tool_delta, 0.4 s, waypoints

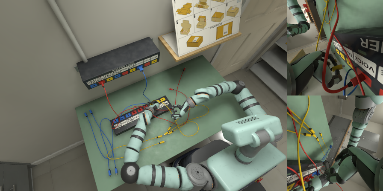R 140 836 325, -84 50 22, -25 0 -97, 13, tips 14 21 91, 14 57 91, 5 37 62. L 29 911 435, -26 52 81, -96 -2 -30, 1, tips 15 -29 90, 19 -47 92, 5 -38 52. Base. Camera 1806, -3 88 47, 100 3 0

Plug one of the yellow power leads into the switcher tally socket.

R500500500500500500501t501499500i500500500m500500500 L511501509498525501499t503492496i498509493 B500500500
